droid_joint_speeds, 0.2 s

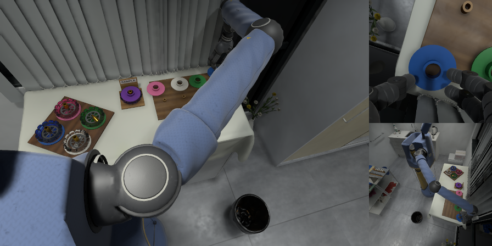R joints 96 48 -125 53 -68 23 -14, 878 -692 990, -2 4 -100, -38 92 4, 48, tips 0 -36 177, 15 35 178, -15 35 178. Torso joints 860. Base. Camera -48 -267 1908, 50 -14 -86, -16 -99 7

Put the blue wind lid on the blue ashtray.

[-0.19, -0.02, 0.06, -0.04, 0.14, -0.04, 0.04, 0.69, 0.000, 0.000, 0.000, 0.000, 0.000, 0.000, 0.000, 0.000, 0.000, 0.001, 0.000, 0.000, 0.00]
